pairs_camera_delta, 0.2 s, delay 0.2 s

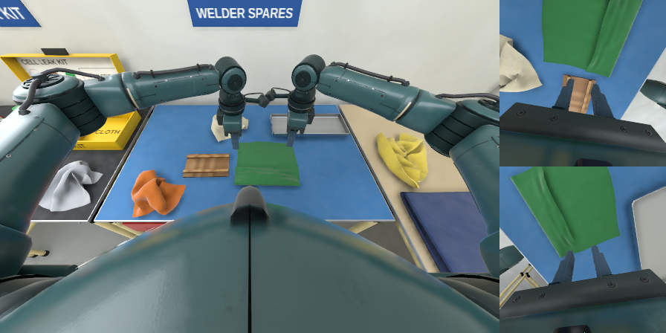R 134 -93 552, 0 58 81, 18 -80 57, 33. L -45 -84 546, 0 58 82, 0 82 -58, 33. Base. Head 0 54. Camera 1332, 0 -58 -81

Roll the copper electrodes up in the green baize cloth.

R: position x=+0 y=+26 z=+36 | L: position x=+0 y=+25 z=+36
